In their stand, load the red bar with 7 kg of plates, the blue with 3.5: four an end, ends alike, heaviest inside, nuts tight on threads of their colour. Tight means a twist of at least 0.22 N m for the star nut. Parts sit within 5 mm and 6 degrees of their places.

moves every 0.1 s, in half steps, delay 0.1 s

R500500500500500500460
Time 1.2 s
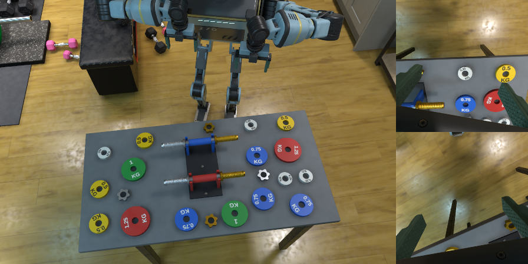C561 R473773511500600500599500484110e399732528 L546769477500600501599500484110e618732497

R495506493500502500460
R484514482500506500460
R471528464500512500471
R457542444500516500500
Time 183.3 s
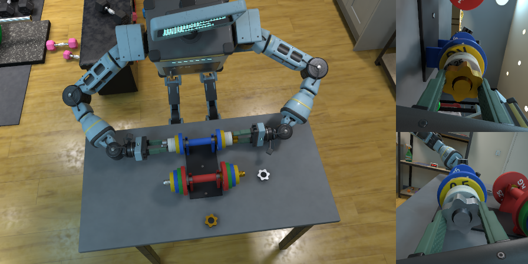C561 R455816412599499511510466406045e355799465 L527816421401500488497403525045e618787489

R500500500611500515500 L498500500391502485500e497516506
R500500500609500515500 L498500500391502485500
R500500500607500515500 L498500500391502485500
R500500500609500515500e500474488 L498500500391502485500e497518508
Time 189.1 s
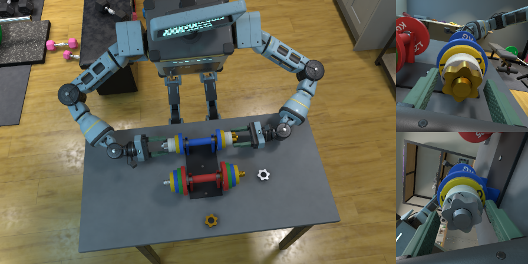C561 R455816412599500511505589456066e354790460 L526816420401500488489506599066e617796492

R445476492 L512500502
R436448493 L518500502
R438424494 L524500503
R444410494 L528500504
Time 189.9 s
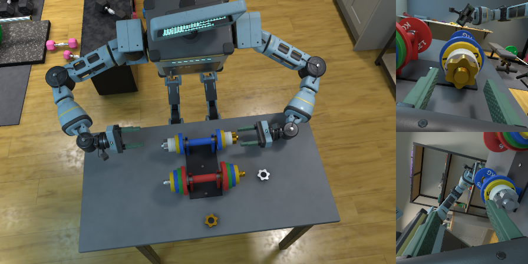C561 R432788409599500511505589455066e344776470 L534816422401500488488506599066e619794495

R488478498
hold
hold
B501500501
B504501509
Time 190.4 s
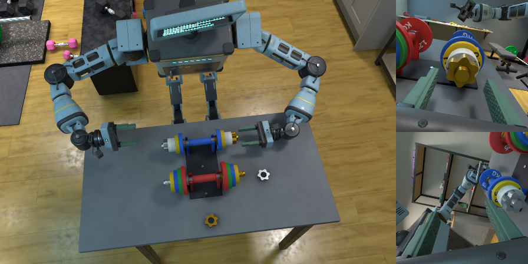C561 R430784409599500511505589455066e343774472 L535816421401500488488506599066e619793496

R500500498 L500500500 B511503524
B520505541
B527506554
B531507562
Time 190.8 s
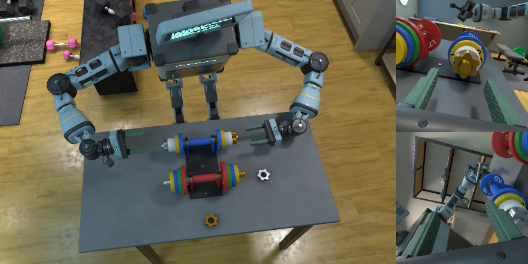C561 R447784397597500523510589456066e354774449 L550816421403500477477506597066e625793504

B533508566
B532509566
B529508561
B525506550
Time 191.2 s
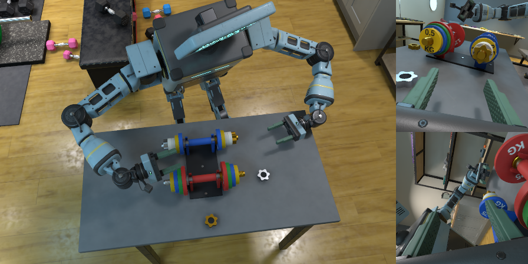C561 R480784379591500542519589459066e378774412 L576816423409500458458506591066e633793520

B518504537
B510502521
hold
hold
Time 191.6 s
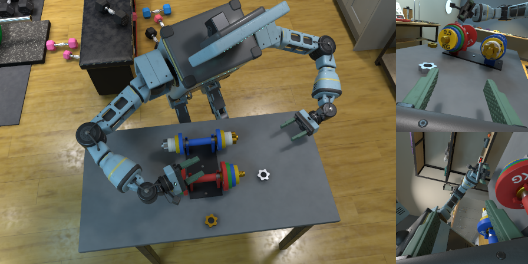C561 R493784374587500548522589461066e389774400 L586816426412500452452506587066e635793526

hold
hold
hold
hold
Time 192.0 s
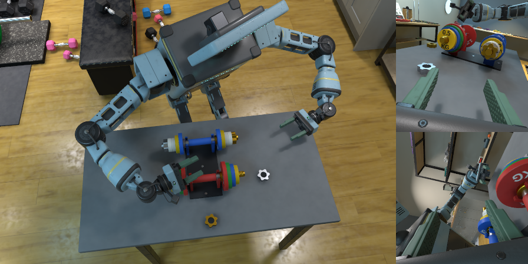C561 R492784375588500548522589461066e388774401 L585816426412500452452506588066e635793526

hold
R514500504493498505500
R531500506488494511500
R545498508482492516500
R553500509477490519500
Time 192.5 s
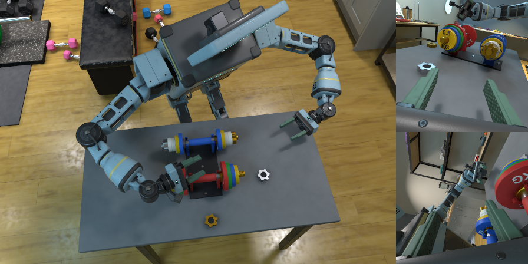C561 R497784376586507550518588456066e392773397 L585816426412500452452506588066e635793526

R559502512475488521500
R563506513475488523500
R563510513472488524500
R563512511472488524500
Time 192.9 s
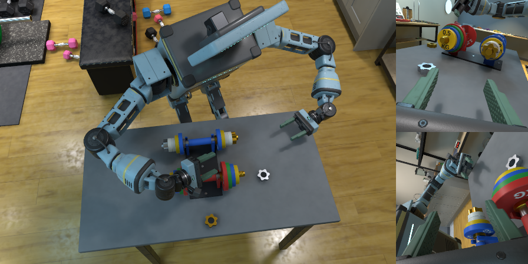C561 R510785378578531554509580441066e404771389 L585816426412500452452506588066e635793526

R559514510473488522500e563468466
R557516510473488522500
R557518510472488524500
R557522508472488524500
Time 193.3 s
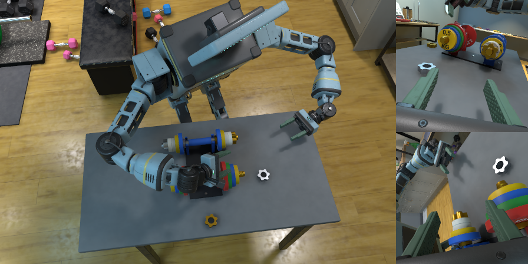C561 R523788381565555552502567426066e419764382 L585816426412500452452506588066e635793526

R555526508473488522500
R555528508473488522500
R553528507473488522500
R553532507472488524500
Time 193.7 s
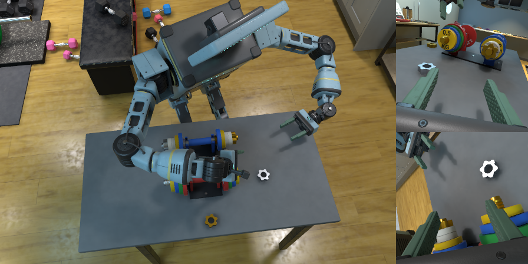C561 R534793382551573545499553415066e433759379 L585816426412500452452506588066e635793526

R552536505472488524500
R552536505473488522500
R550538503471488522500e591472513
R550540503471488522500e594472519
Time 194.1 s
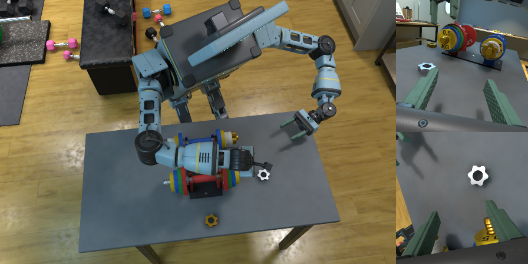C561 R547802384530590530500532405066e457752379 L585816426412500452452506588066e635793526

R550542505473488522500
R548546505473488522500
R548546503473488522500
R544548502475488523500
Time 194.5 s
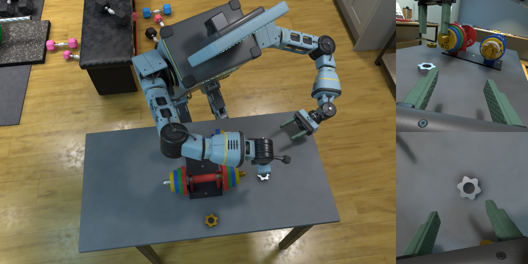C561 R558812384511599512505511401066e479750386 L585816426412500452452506588066e635794526

R532544502482490516500
R518536500489494509500
R506520499494498503500
R502506500
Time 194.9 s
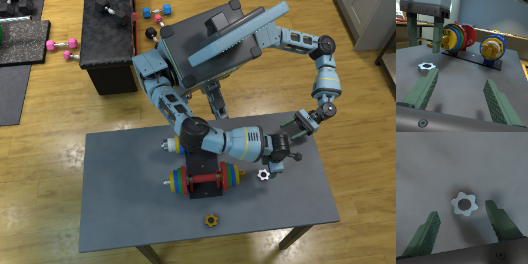C561 R564820385500600501511501401066e488753390 L585816426412500452452506588066e635794526

hold
hold
R494510499
R488524498500498500500
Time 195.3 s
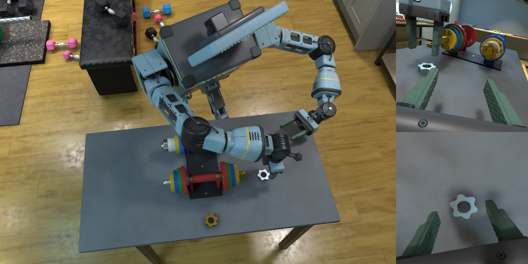C561 R564821385500600500511500401066e488753390 L585816426412500452452506588066e635794526

R482540500500494500500
R480550499500494500500
R486550500502496500500
R494542499
